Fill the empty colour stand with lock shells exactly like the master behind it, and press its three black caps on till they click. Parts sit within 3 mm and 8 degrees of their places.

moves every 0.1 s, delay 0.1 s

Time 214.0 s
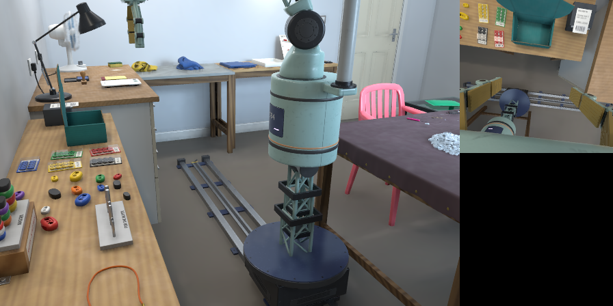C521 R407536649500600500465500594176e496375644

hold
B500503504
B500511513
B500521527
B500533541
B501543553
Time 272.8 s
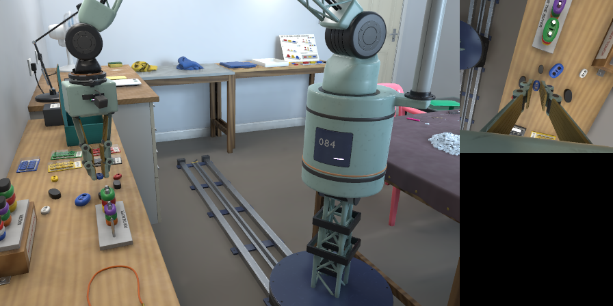C521 R410601494499600499414499449020e477422521

R520487450501504499500
R521492448500504499500
R521494449499504500500
R522494449498504500500
R523494449498504500500
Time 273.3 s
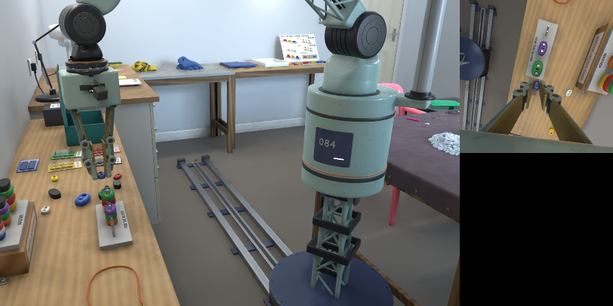C521 R420592469500600502411500455020e488418507

R522495449499504499500
R521497449499504499500
R520502451499504499500
R517512460498504500500
R512520471498503500500
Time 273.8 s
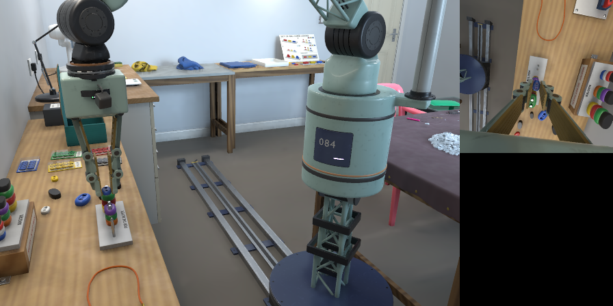C521 R432590443500600502407501462020e496421491

R507520484
R502516494
R500508500
hold
hold
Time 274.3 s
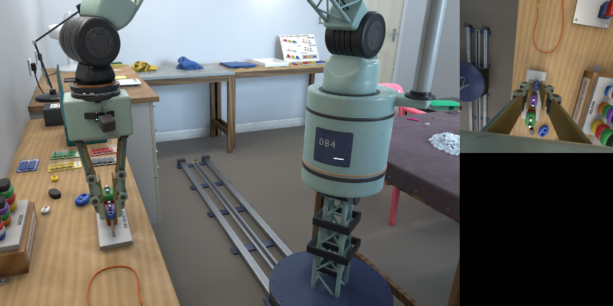C521 R435599434500600500406500465020e496426485

hold
R500504500
R500507501
R500509501
R500511500
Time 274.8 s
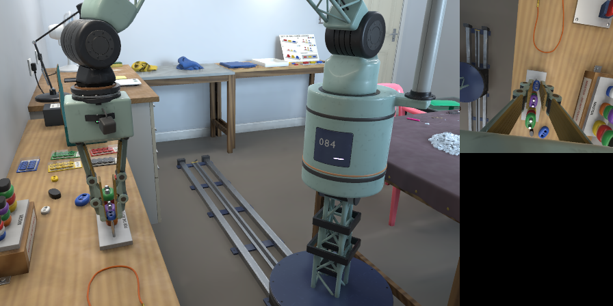C521 R435600434500600500406500465020e495427485

R500517500
R500522500
R500519500
R500513500500500500511
R500506500
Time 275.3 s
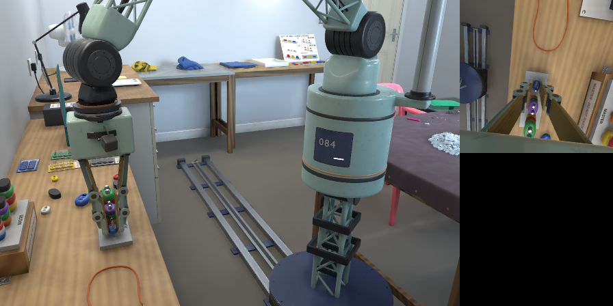C521 R435609434500600500406500465020e492433482

R500502500
hold
hold
hold
R500491500
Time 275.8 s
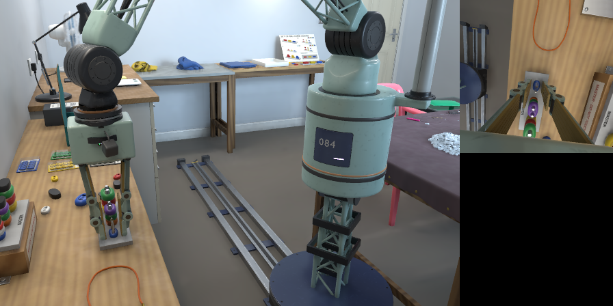C521 R435610434500600500406500465031e492434482

R500480500
R500463500
R498453501500500500503
R486453508500501500500
R473463516500503499500
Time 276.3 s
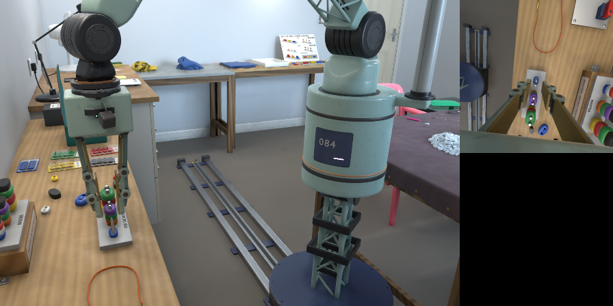C521 R435594435499600500406499465034e496425486

R461483523500504499500
R455498526501505499500
R452508528501505500500
R451512529500505500500
R452511529500505501500
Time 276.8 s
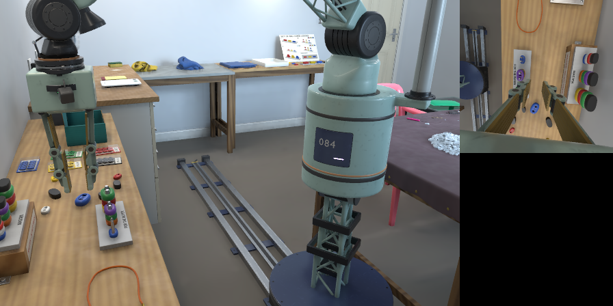C521 R413589448501600500404501472034e488425496

R452511529500505501500
R453515528500505502500
R456519527500505502500
R465525521500504502500
R475529514501503502500
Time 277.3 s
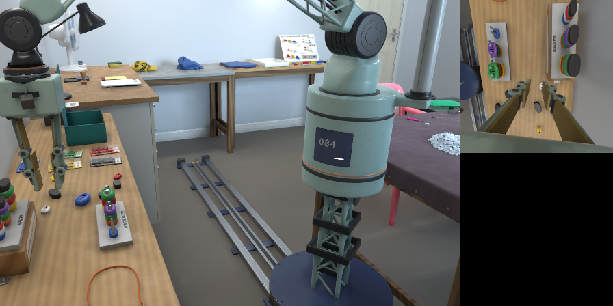C521 R389596462502600500402502481034e473439505

R487525508
R495517503
R499508500
hold
hold
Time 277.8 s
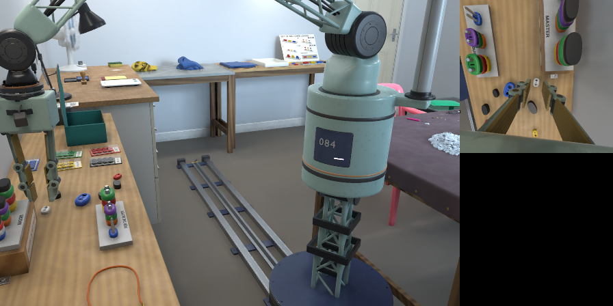C521 R384605465501600500401501483034e467448506

R501500500
R501501500
R500505500
R500510499499500500500
R500516499
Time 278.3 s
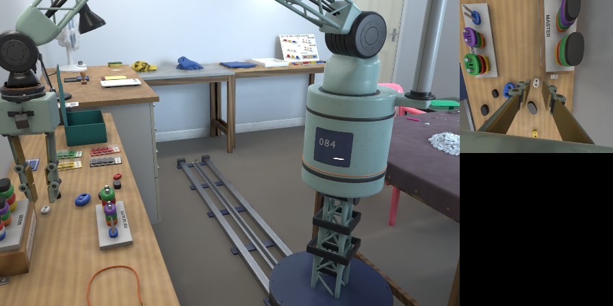C521 R384607465500600500401500483034e467448506

R500518500
R500514500
R500508500
hold
hold
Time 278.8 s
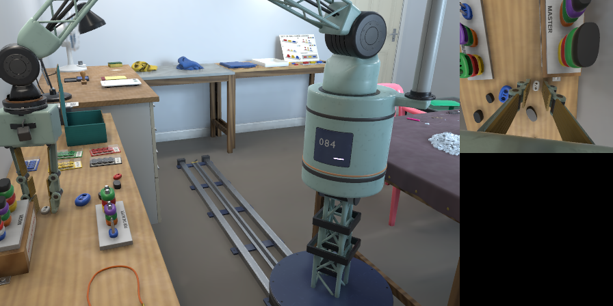C521 R384613465500600500401500483034e465452505

R500500500
R500500500500500500477
hold
hold
hold
hold
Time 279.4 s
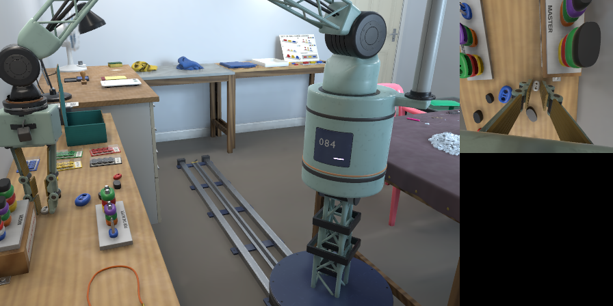C521 R384613465500600500401500483020e465453505

hold
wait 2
R500490500
R501478500
R504461498
R510453494501499500500
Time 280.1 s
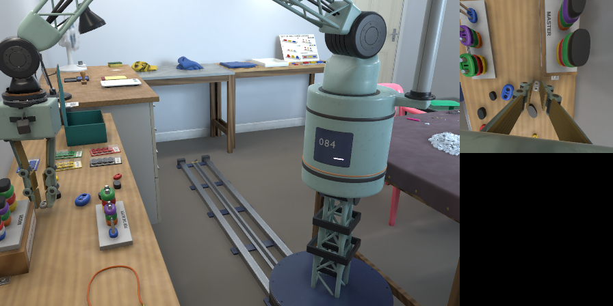C521 R385607465500600499401499483020e466449506

R524458485501497499500
R539472477501496499500
R547488472501495499500
R551495470501495499500
R551498470500495499500
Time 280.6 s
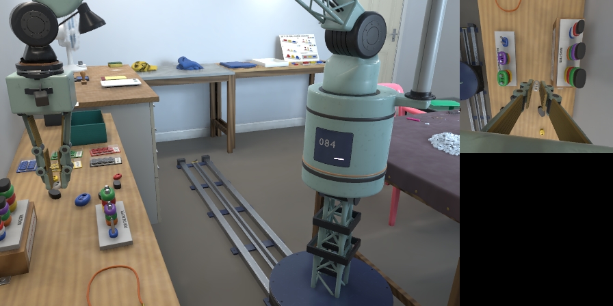C521 R402592454498600500403498477020e479432502

R551499470500495498500
R550500470500494498500
R549504471500494498500
R544509475500495498500
R536513479500497498500
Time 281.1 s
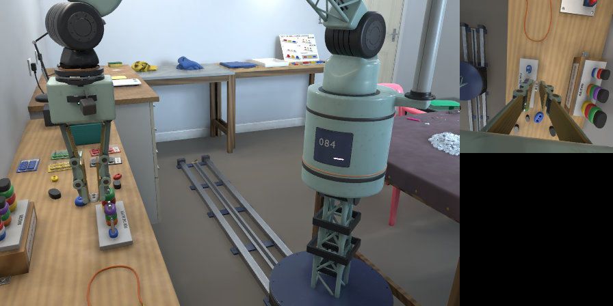C521 R428592439498600500405498467020e493424491

R521517487500498498500
R509516495
R501508499
hold
R500500500499500500500
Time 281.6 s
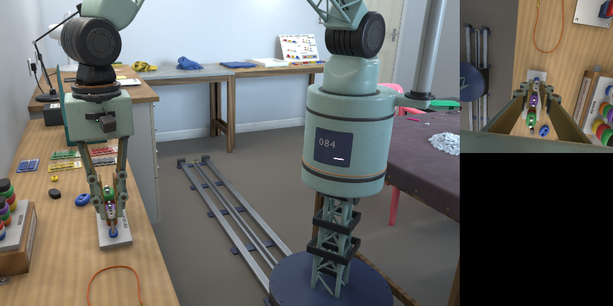C521 R436599434500600501406500465020e496426485

hold
hold
R500503500
R500506500
R500509500500499500500
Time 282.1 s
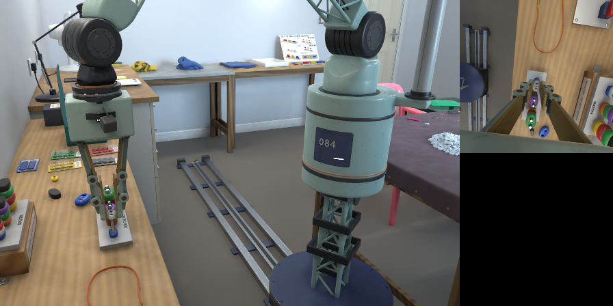C521 R436599434500600500406500465020e496426485

R500509500
R499512500
R500515500
R500515500
R500511500500500500511
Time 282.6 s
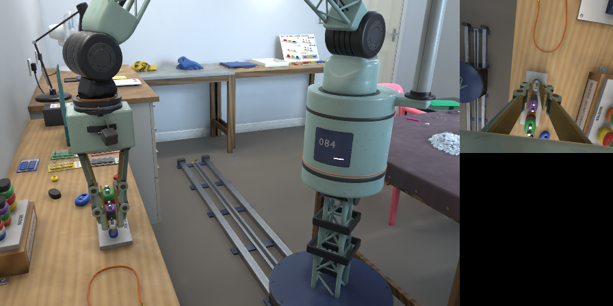C521 R436606434500600500407500464020e494430483

hold
hold
hold
hold
R500501500
hold
